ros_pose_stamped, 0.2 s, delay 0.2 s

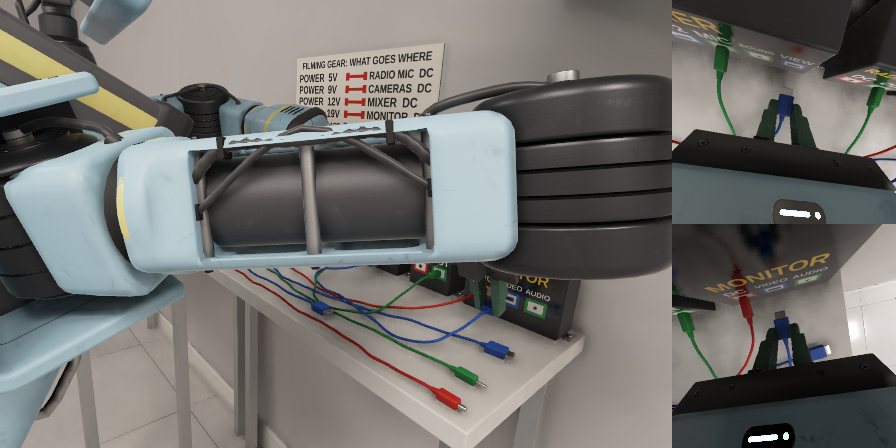R 586 -337 49, 38 -1 -92, -2 -100 0, 19. L 590 -83 46, 37 0 -93, 0 -100 0, 19. Base. Camera 20 -603 309, 65 71 -25, 75 -66 5
right_pose: {position: {x: 0.5858, y: -0.3372, z: 0.0486}, orientation: {x: 0.981, y: -0.009, z: 0.195, w: 0.003}}
right_gripper: {position: 0.0188}
left_pose: {position: {x: 0.5898, y: -0.0835, z: 0.0455}, orientation: {x: 0.982, y: -0.001, z: 0.190, w: 0.000}}
left_gripper: {position: 0.0187}
base: {forward: 0.0000, left: 0.0000, turn_left: 0.000}

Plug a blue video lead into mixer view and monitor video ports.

right_pose: {position: {x: 0.5944, y: -0.3377, z: 0.0505}, orientation: {x: 0.981, y: -0.005, z: 0.195, w: 0.002}}
right_gripper: {position: 0.0001}
left_pose: {position: {x: 0.5985, y: -0.0836, z: 0.0498}, orientation: {x: 0.981, y: -0.002, z: 0.192, w: -0.001}}
left_gripper: {position: 0.0000}
base: {forward: 0.0000, left: 0.0001, turn_left: 0.000}
